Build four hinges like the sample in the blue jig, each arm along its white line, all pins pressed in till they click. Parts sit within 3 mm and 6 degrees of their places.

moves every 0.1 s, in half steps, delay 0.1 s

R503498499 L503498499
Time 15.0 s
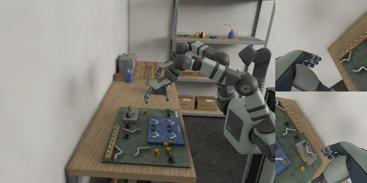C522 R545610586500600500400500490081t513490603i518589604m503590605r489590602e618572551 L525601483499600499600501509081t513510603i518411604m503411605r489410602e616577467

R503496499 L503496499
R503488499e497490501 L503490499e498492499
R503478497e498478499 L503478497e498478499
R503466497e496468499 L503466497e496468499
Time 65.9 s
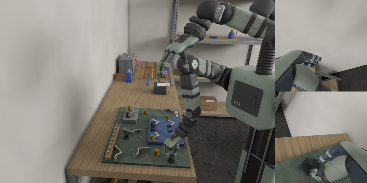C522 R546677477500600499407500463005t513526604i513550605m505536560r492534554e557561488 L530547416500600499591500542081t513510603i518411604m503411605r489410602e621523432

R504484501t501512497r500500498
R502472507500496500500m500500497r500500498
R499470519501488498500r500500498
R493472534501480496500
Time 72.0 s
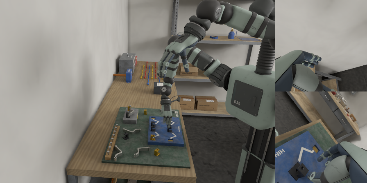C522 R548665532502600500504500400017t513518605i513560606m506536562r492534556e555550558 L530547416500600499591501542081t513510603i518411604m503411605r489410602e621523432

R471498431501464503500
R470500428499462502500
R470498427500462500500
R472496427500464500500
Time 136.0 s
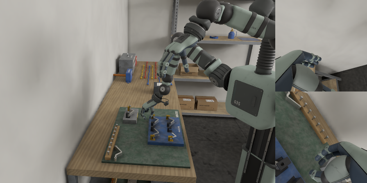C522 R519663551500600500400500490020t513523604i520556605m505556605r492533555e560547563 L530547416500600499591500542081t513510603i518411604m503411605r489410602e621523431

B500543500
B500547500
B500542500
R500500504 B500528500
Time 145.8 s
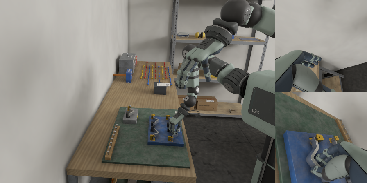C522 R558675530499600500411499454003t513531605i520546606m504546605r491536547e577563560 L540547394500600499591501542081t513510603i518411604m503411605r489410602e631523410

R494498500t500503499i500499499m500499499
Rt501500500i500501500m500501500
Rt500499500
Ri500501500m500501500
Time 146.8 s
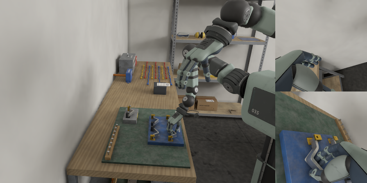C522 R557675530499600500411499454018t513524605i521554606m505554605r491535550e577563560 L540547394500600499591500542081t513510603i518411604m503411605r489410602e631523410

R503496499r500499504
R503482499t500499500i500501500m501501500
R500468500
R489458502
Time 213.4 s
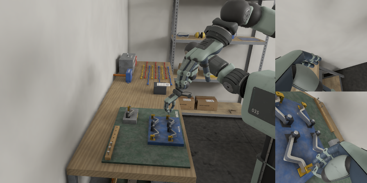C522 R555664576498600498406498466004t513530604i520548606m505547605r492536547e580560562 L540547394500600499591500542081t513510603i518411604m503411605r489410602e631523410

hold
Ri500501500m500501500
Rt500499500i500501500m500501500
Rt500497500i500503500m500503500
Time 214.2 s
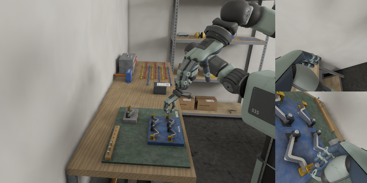C522 R555665576498600498406498466015t512525604i520553606m505553605r492536548e580561562 L540547394500600499591500542081t513510603i518411604m503411605r489410602e631523410

R503484499t500498500i500502499m500503500r500498506
R501470496r500499505
R490462488i500501500
R474460473498502499500r500500502
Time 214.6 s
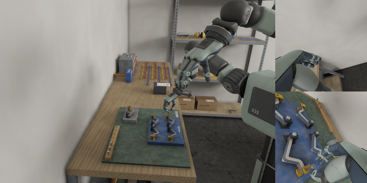C522 R555661575498600498406498466019t512524604i520555605m505555605r492534554e580558560 L540547394500600499591501542081t513510603i518411604m503411605r489410602e631523410

R453472456
R437488442501504498500
R428496436
R425498433500504500500
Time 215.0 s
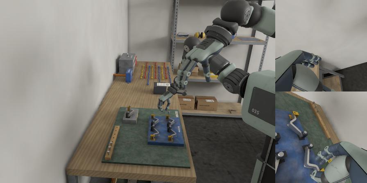C522 R541656563499600498405499468020t512523604i520555605m505556605r492534555e575550550 L540547394500600499591500542081t513510603i518411604m503411605r489410602e631523410

R427498434500504500500
R427496434502504501500t500500501
R425494433502504501500
R427496434500506500500
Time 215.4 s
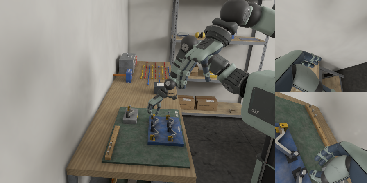C522 R526656550500600499404499471020t512523604i520555605m505556605r492534555e570548543 L540547394500600499591501542081t513510603i518411604m503411605r489410602e631523410

R425496433
R425496433500504500500
R427496434502504501500
R427496434501504503500
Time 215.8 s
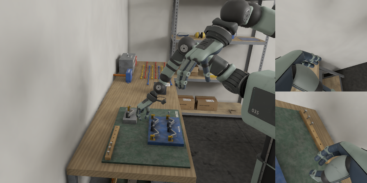C522 R507656534500600499403500474020t512523605i520555605m505556605r492534555e563549529 L540547394500600499591501542081t513510603i518411604m503411605r489410602e631523410

R427496434499504502500
R425496433500504500500
R425496433502504501500
R425496433502506501500
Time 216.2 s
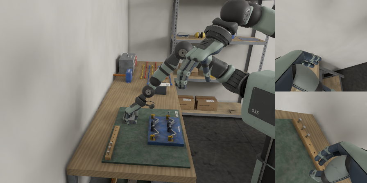C522 R493656521500600499403500477020t512523605i520555605m505556605r492534555e559552522 L540547394500600499591501542081t513510603i518411604m503411605r489410602e631523410

R427496434
R428500436499504502500
R434516443499504502500
R445530449500504500500
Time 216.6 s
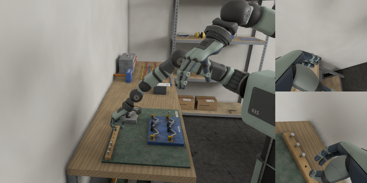C522 R474658505500600499402500480020t512523605i520555605m505556605r492534555e553564510 L540547394500600499591501542081t513510603i518411604m503411605r489410602e631523410

R464544465
R483550483
R496540494
R503524499
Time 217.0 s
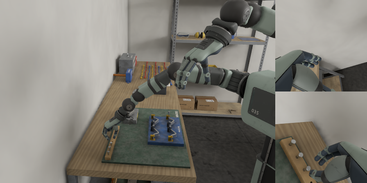C522 R469668500501600499402501482020t512523605i520555605m505556605r492534555e550575507 L540547394500600499591500542081t513510603i518411604m503411605r489410602e631523410

R504510500
hold
hold
hold
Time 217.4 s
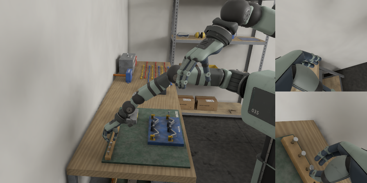C522 R469670500500600499402500481020t512523605i520555605m505556605r492534555e550579507 L540547394500600499591501542081t513510603i518411604m503411605r489410602e631523410

R504508500502500501500
R505516498t500503500i500498500m500499500
R505518498t500506500i500494500m500495500
R505514498t500506500
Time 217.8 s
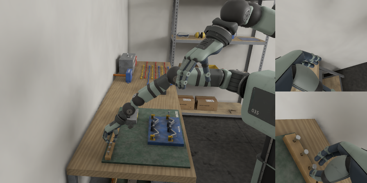C522 R469673499500600500402500481018t512525605i520554605m505555605r492534555e550580507 L540547394500600499591500542081t513510603i518411604m503411605r489410602e631523410

R504508500t500506500i500494500m500495500
R503502499m500495500
Rt501503499m500499500
Rt501507497i499497498m500498498r500500499
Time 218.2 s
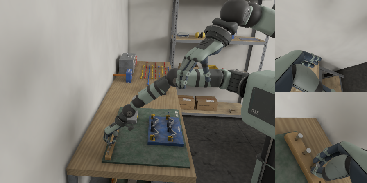C522 R469675499500600499402500481006t512530605i521548606m505550606r492534555e549582507 L540547394500600499591500542081t513510603i518411604m503411605r489410602e631523410

Rt501512496i498495498m500496498r500500497
Rt501511496
Rm500495498
Ri499494498r500500498
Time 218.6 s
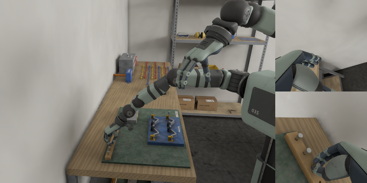C522 R469675499500600499402500481004t513533604i520548605m505550605r492534552e549583507 L540547394500600499591500542081t513510603i518411604m503411605r489410602e631523410

Rr500500498
Rt500509497r500500498
R505496498
Ri499495498r500500498
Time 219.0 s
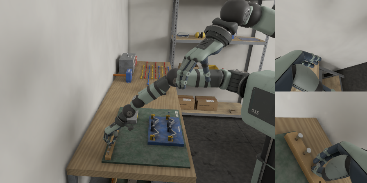C522 R469675499500600499402500481004t513532604i520548605m505550605r492534550e549583507 L540547394500600499591500542081t513510603i518411604m503411605r489410602e631523410

hold
hold
R504482500r500501499
R504468500
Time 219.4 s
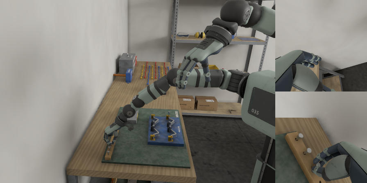C522 R469675499500600499402500481004t512532604i520547605m505550605r492534549e549582506 L540547394500600499591500542081t513510603i518411604m503411605r489410602e631523410

R513464501502498501500
R527472502502494501500
R554478505500488500500r500501499
R579486513498482499500
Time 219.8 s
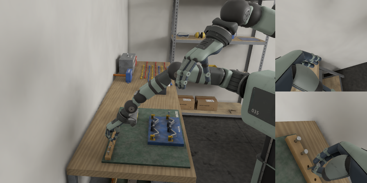C522 R473668500500600500402500478004t512532604i520547605m505550605r492535548e550575506 L540547394500600499591500542081t513510603i518411604m503411605r489410602e631523410

R595490515498478499500
R603490516500476500500
R605488517500476500500
R608490515498474499500
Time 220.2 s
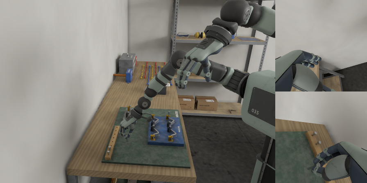C522 R493666504499600500407499463004t512532604i520547605m505550605r492536547e554561510 L540547394500600499591500542081t513510603i518411604m503411605r489410602e631523410

R608490515498474499500
R607490517500474500500
R605488517499474502500
R607490517498474499500
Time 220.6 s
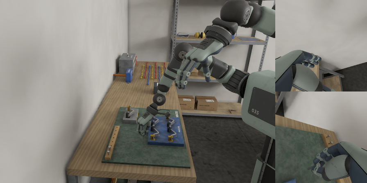C522 R518663508499600499417498444004t512532604i520547605m505550605r492536547e559552519 L540547394500600499591500542081t513510603i518411604m503411605r489410602e631523410

R607490517498476499500
R605490517500476500500
R601490515500474500500
R593490514500476500500
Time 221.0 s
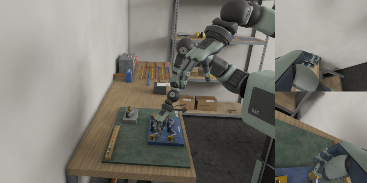C522 R538661512499600498427498431004t512532604i520547605m505550605r492536547e562549525 L540547394500600499591500542081t513510603i518411604m503411605r489410602e631523410

R571496510500484500500
R545502504500490500500
R523504502500494500500
hold
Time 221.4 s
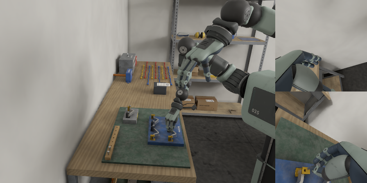C522 R551661514499600497435497424004t512532604i520547605m505550605r492536547e564550532 L540547394500600499591501542081t513510603i518411604m503411605r489410602e631523410

hold
hold
hold
hold
hold
